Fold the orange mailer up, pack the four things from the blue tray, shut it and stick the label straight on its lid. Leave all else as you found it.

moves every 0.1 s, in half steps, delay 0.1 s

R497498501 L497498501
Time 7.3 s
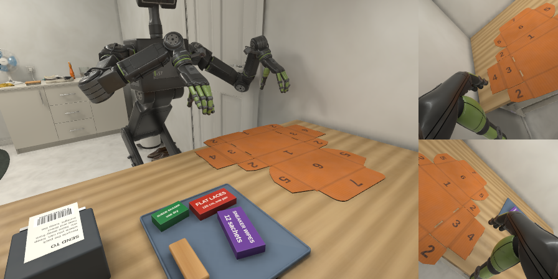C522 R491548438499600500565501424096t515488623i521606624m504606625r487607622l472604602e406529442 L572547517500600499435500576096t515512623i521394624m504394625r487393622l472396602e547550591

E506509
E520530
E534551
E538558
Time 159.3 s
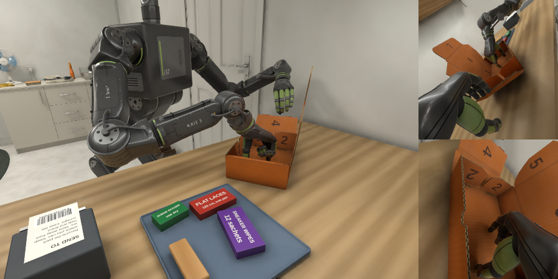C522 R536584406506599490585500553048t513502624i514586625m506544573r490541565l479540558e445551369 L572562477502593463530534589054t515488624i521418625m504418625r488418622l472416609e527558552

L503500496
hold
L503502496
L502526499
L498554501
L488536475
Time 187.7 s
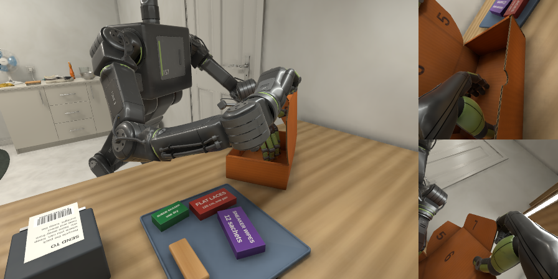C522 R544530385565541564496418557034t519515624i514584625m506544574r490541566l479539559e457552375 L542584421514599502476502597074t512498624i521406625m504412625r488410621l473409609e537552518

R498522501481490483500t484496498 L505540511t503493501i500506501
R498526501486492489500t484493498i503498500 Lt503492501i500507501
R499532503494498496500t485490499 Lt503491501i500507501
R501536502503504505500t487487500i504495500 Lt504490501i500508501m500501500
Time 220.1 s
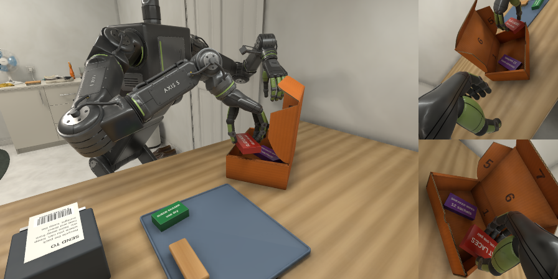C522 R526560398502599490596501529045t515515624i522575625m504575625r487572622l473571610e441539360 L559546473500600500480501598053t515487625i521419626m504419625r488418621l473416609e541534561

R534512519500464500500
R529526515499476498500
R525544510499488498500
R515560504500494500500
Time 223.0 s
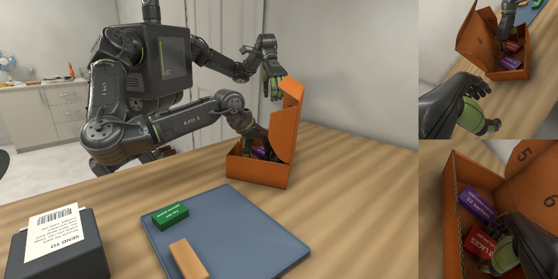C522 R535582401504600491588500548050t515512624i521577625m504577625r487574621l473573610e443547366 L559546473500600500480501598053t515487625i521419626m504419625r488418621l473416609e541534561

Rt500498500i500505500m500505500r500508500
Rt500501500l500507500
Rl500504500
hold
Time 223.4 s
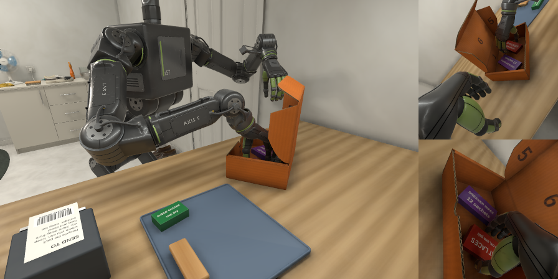C522 R535582401504600491588500548057t515510624i521583625m504583625r487583621l472585610e443547366 L559546473500600500480501598053t515487625i521419626m504419625r488418621l473416609e541534561

hold
R496472502
R495444503499500498500
R489420501
R478410495t500499500i500501500m500501500r500502500l500501500
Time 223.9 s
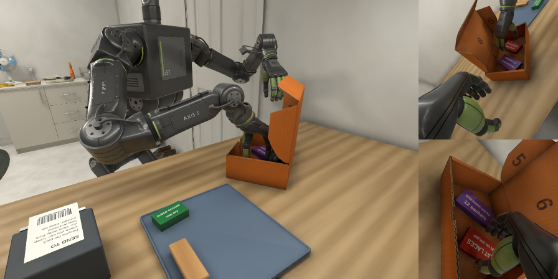C522 R534575401505599491588500547057t515511624i521583625m504583625r487583621l472586610e445544364 L559546473500600500480501598053t515487625i521419626m504419625r488418621l473416609e541534561

R450430480
R424462463m500501500
R415482443500498500500
R419492430
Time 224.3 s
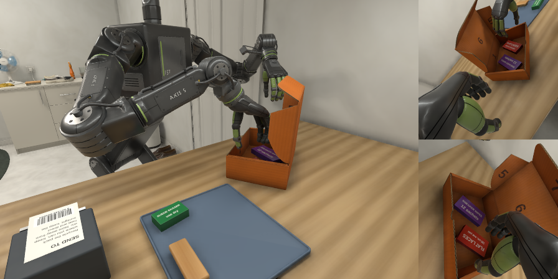C522 R522562395505599491588500548059t515510624i521583625m504583625r487585621l472587610e431535357 L559546473500600499480501598053t515487625i521419626m504419625r488418621l473416609e541534561

R434498419498498501500
R446500411498498501500
R453500407
R456498404500498500500
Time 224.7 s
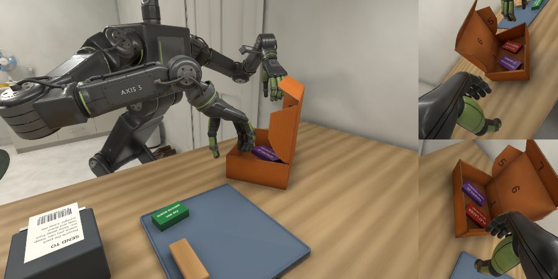C522 R509562377505599491587500549059t515510624i521583625m504584625r487585621l472587610e411521354 L559546473500600500480501598053t515487625i521419626m504419625r488418621l473416609e541534561

R458498405
R458498405498498501500
R460498404
R462500403498498501500
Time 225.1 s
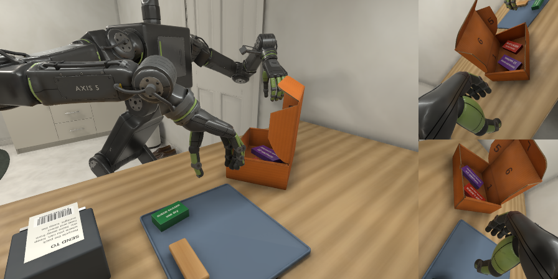C522 R500562355506599491587500550059t515510624i521583625m504584625r487585621l472587610e403510355 L559546473500600500480501598053t515487625i521419626m504419625r488418621l473416609e541534561

R462500403
R460500404
R462500407501498502500
R466500416
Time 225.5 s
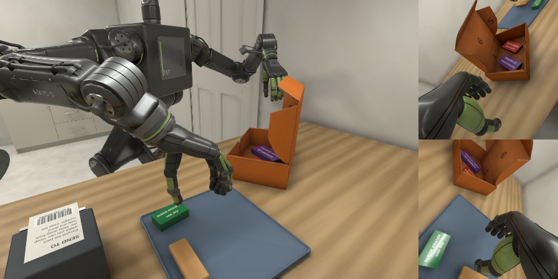C522 R492562333506599491586499550059t515510624i521583625m504584625r487585621l472587610e403510355 L559546473500600500480501598053t515487625i521419626m504419625r488418621l473416609e541534561

R475498439
R483498461
R492498484
hold
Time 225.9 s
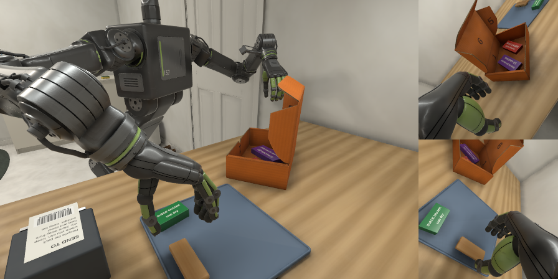C522 R487562321506599492586499551059t515510624i521583625m504584625r487585621l472587610e406514354 L559546473500600500480500598053t515487625i521419626m504419625r488418621l473416609e541534561

hold
R499496503
hold
R499510503498498501500r500499500
R498536505
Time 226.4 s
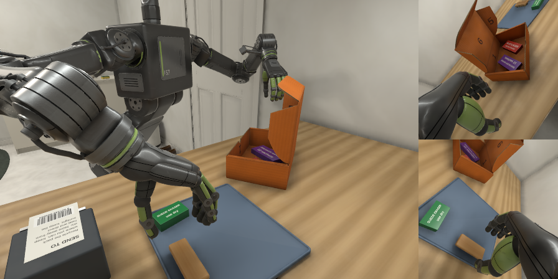C522 R487563320506599491586500551059t515510624i521583625m504584625r487585621l472587610e406514354 L559546473500600500480500598053t515487625i521419626m504419625r488418621l473416609e541534561

R496554506
R498558505e502518504
R497556504500498500500e507516501
R499548503e508520503
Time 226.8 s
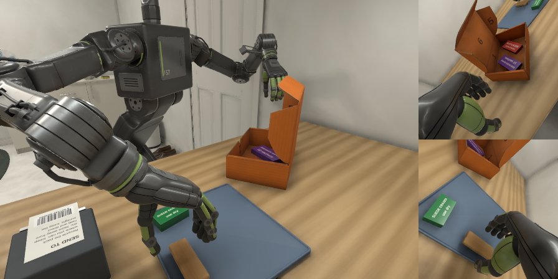C522 R487575321505599491585500552059t515510624i521583625m504584625r487584621l472587610e407518355 L559546473500600500480500598053t515487625i521419626m504419625r488418621l473416609e541534561

R499532503
R499514503
hold
hold
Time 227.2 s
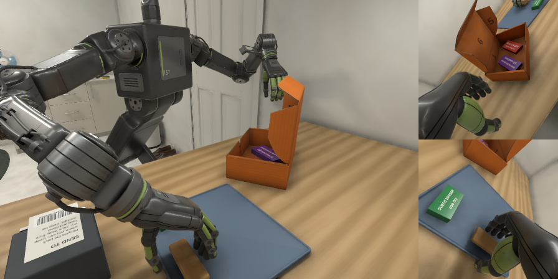C522 R487581321506599491585500553059t515510624i521583625m504584625r487584621l472587610e408520355 L559546473500600500480500598053t515487625i521419626m504419625r488418621l473416609e541534561

hold
Rt500512500i500488500m500488500r500488500l500490500
hold
Rt500512500i500488500m500488500r500488500l500491499
Rt500510500i500488500m500488500r500488500l500492499
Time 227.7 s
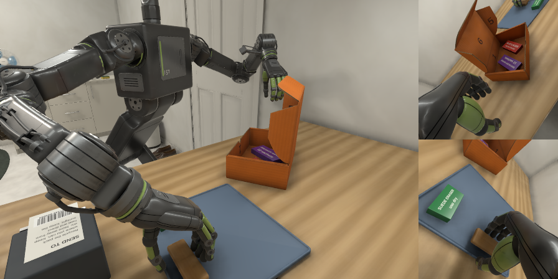C522 R487581321505599491585500553039t515519624i521573625m504573625r487574622l472577610e408520355 L559546473500600500480500598053t515487625i521419626m504419625r488418621l473416609e541534561

Rt500509500i500489500m500488500r500489500l500490500
Rt500497500i500497500m500500499r500495500l500489500
Rt500504499i499499499m500501499r501499500l500494500
Rt500510497i499498498m500501498r501499500
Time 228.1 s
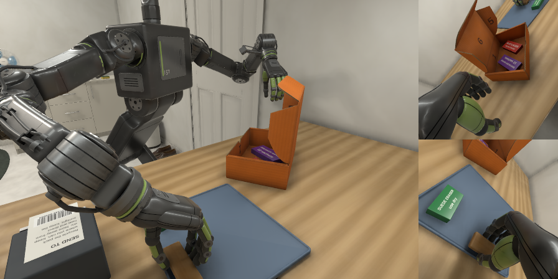C522 R487581321506599491585500553032t515520625i521566626m504567626r487565622l472566609e408520355 L559546473500600500480500598053t515487625i521419626m504419625r488418621l473416609e541534561

Rt500515496i500496498m500498499r501500500
Rt500513497r500499500
Ri500493499m500496500l500499500
Rm500496499r500498499
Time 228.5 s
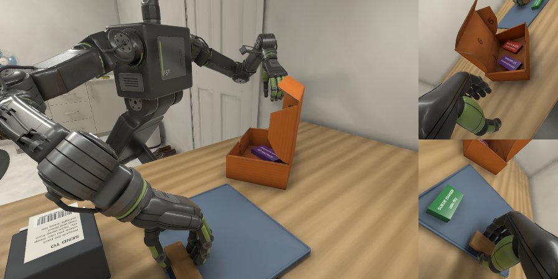C522 R487581321506599491585500553030t516524624i521568625m504568625r488566622l472565609e408520355 L559546473500600500480500598053t515487625i521419626m504419625r488418621l473416609e541534561

hold
hold
R499472503
R501446506
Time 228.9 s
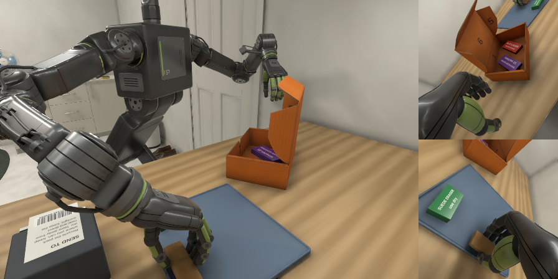C522 R487580321505599491585500553030t516523624i521568626m504568625r487565622l472564609e407519355 L559546473500600500480500598053t515487625i521419626m504419625r488418621l473416609e541534561

R510426524r500501500
R516422548
R526440572500502500500
R534462588
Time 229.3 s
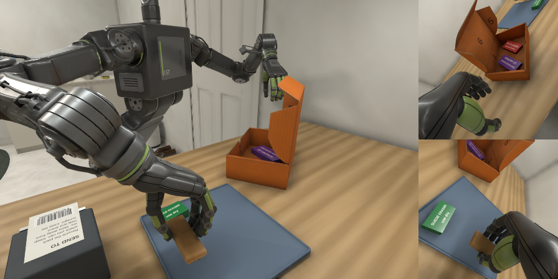C522 R489566328505599490585501552030t515523624i521568626m504568625r488566621l472564609e403511355 L559546473500600500480500598053t515487625i521419626m504419625r488418621l473416609e541534561

R536476598
R537480600499502498500
R536482598
R536484598
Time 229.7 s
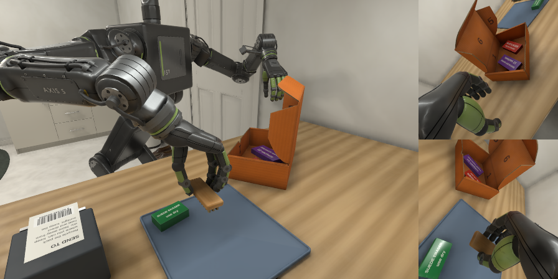C522 R497561349505599490586501551030t515523624i521568626m504568625r488566621l472564609e403509355 L559546473500600500480500598053t515487625i521419626m504419625r488418621l473416609e541534561

R538486597502502499500
R538488597
R540490596502502499500
R543492597504502498500
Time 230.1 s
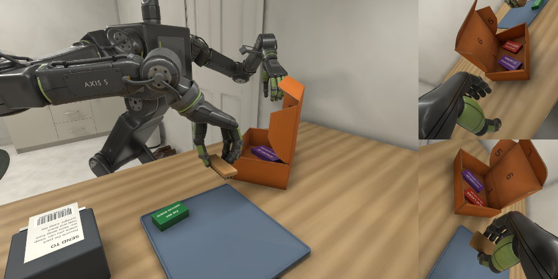C522 R505559370505599490586501550030t515523624i521568626m504568625r488566621l472564609e411520354 L559546473500600500480500598053t515487625i521419626m504419625r488418621l473416609e541534561

R545494598
R546498595502502499500
R551498591
R555498587500502500500
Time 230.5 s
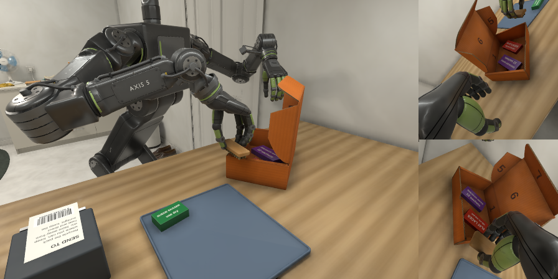C522 R516558391505599491587500549030t515523624i521568626m504568625r488566621l472564609e429533356 L559546473500600500480500598053t515487625i521419626m504419625r488418621l473416609e541534561

R559500585500502500500
R563500585502502499500
R565500584
R563502580500502500500t499510498r500499500
